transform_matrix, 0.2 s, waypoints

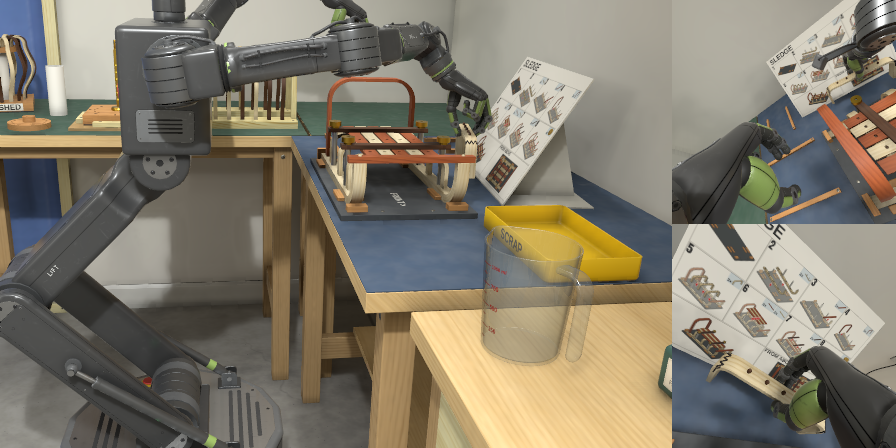R 660 -1 963, 5 -1 -100, 97 -24 5, 19, tips 14 29 124, 23 62 125, 7 63 125, -10 42 56, -22 41 51. L 432 250 1113, 0 0 -100, -100 -9 0, 44, tips 15 -17 124, 24 -76 125, 6 -76 125, -10 -40 66, -21 -39 59. Base. Camera 120 -1477 1264, 16 93 -33, 99 -16 4
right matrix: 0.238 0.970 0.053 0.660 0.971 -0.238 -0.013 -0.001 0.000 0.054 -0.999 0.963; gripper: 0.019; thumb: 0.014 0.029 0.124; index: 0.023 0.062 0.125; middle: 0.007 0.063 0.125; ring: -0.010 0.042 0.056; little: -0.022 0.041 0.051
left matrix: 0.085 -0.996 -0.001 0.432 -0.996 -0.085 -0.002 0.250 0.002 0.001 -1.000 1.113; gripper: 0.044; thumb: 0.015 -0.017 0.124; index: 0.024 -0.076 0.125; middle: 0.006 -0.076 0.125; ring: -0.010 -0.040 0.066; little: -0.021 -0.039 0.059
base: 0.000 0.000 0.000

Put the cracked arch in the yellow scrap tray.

right matrix: 0.234 0.971 0.052 0.660 0.972 -0.234 -0.014 -0.009 -0.001 0.054 -0.999 0.984; gripper: 0.004; thumb: 0.016 0.046 0.119; index: 0.022 0.053 0.122; middle: 0.006 0.056 0.122; little: -0.021 0.041 0.051
left thumb: 0.016 -0.017 0.124
